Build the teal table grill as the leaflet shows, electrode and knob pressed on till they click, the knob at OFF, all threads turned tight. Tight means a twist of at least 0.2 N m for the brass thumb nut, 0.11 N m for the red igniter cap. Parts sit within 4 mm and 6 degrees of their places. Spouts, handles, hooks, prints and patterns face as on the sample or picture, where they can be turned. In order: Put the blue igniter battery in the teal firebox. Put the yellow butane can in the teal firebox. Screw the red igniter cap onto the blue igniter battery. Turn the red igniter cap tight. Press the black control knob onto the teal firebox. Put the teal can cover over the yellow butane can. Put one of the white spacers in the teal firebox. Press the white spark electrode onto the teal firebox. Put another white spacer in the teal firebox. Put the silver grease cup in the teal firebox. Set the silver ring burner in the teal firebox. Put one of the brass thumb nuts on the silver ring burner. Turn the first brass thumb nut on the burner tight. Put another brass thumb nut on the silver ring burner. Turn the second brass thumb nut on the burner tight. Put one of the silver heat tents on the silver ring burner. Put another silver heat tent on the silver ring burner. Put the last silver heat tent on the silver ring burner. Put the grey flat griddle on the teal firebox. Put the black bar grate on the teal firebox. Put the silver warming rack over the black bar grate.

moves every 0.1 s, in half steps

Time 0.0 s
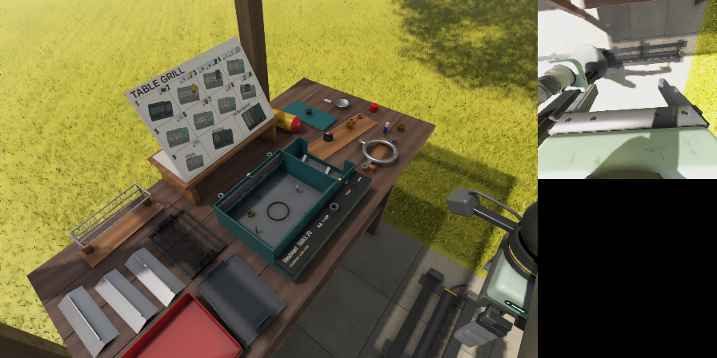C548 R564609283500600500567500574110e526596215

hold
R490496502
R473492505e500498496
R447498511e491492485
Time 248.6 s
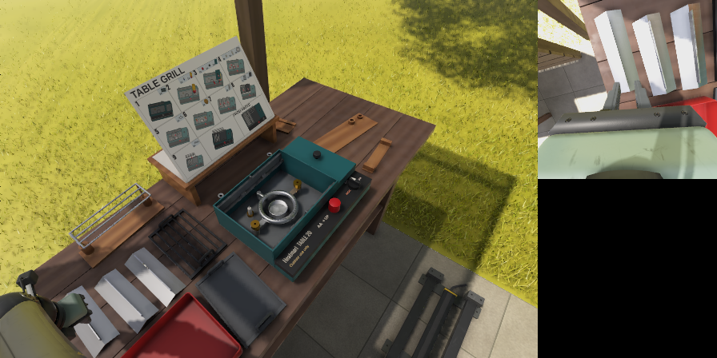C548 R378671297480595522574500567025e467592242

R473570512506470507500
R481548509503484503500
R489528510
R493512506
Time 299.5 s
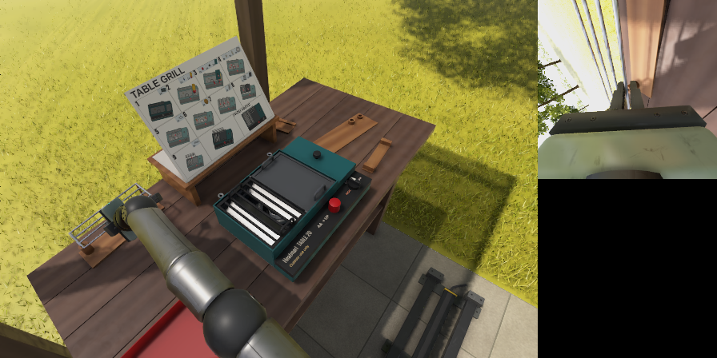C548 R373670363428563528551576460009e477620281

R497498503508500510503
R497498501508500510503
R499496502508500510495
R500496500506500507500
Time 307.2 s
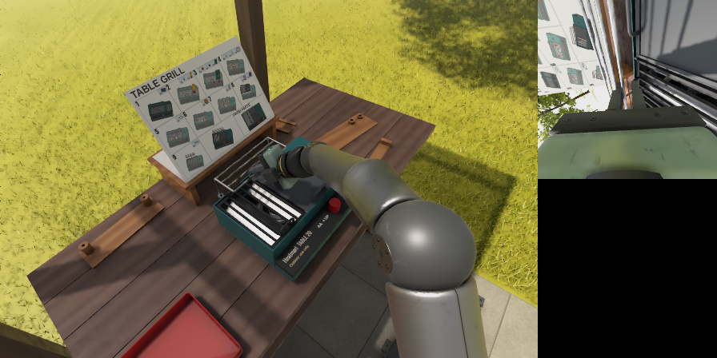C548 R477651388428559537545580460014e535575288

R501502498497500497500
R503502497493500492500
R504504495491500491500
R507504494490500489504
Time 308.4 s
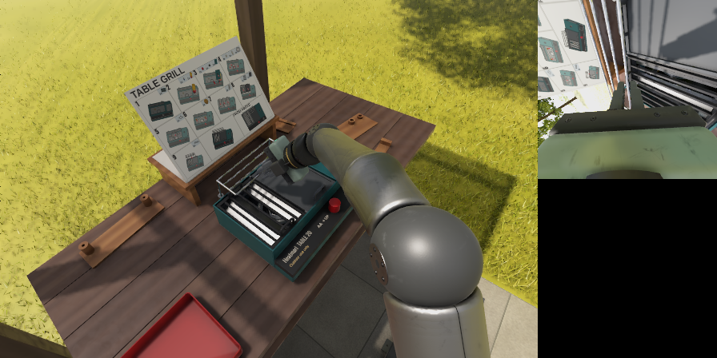C548 R484645384436571530554569452010e533570283

R500500500
hold
hold
hold
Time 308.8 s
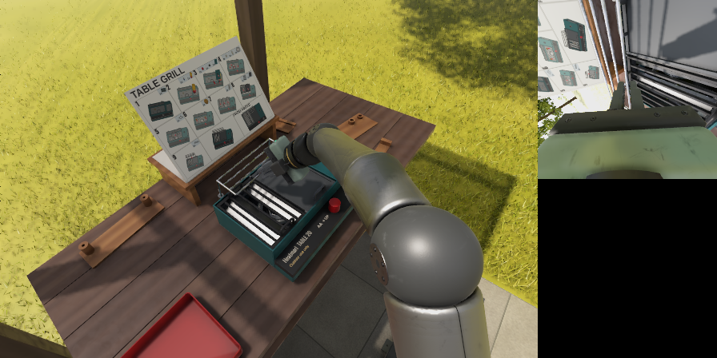C548 R484645384436571530554569452010e533570283

R509486495497496497500
R518470490496490489500
R526454481494476475500
R534448474490462460500
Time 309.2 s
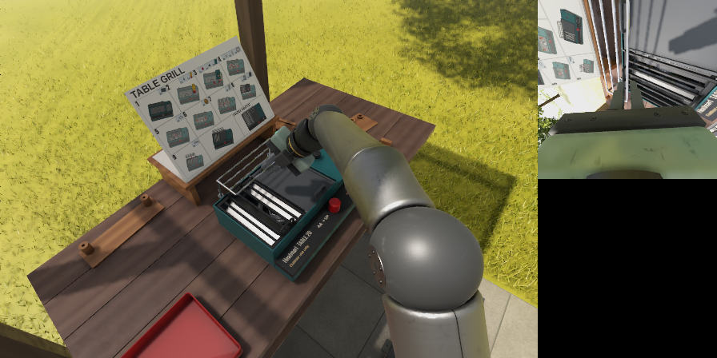C548 R489638381443580519569559457010e532570282

R545446468488454449500
R556444464492450441500
R560444459496450441500
R561448457501452445540
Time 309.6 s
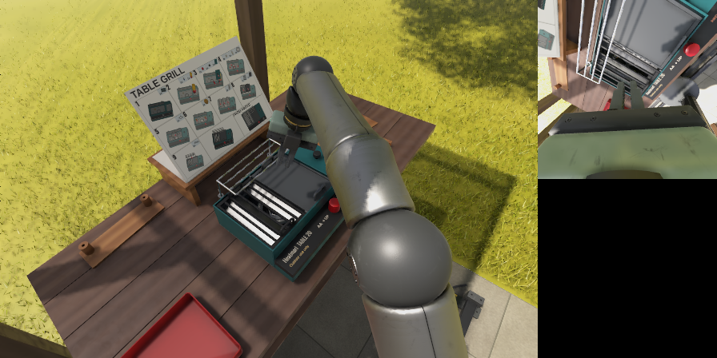C548 R501626372478597499596522485010e527573284

R560460459505460454540
R553472465505468465540
R536494474503480479531
R517514486
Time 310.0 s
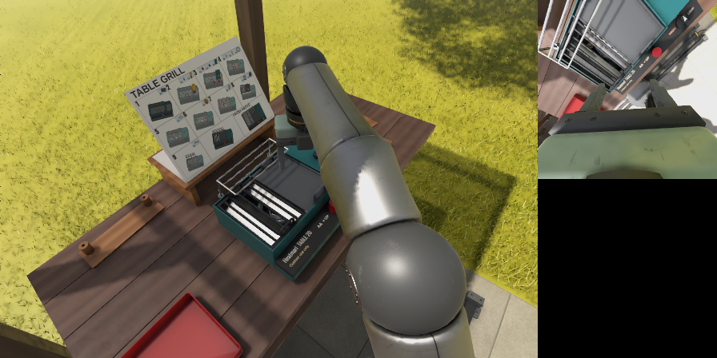C548 R510622365499600500600501505080e525567277

R505514494501498498500
hold
hold
hold
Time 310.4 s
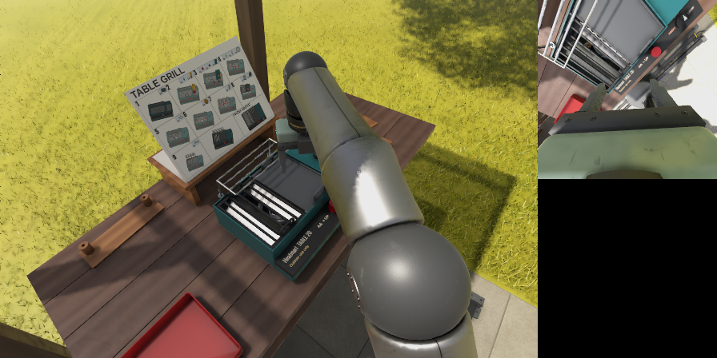C548 R510623365500600500600500506080e525566276

hold
hold
hold
hold
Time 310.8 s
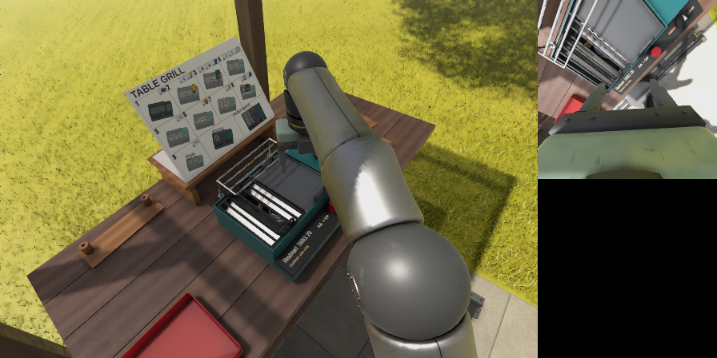C548 R510623365500600500600500506080e525566276

hold
hold
hold
hold
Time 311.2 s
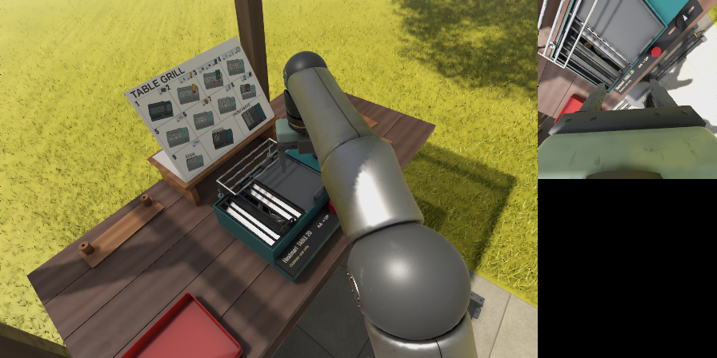C548 R510623365500600500600500506080e525566276

done
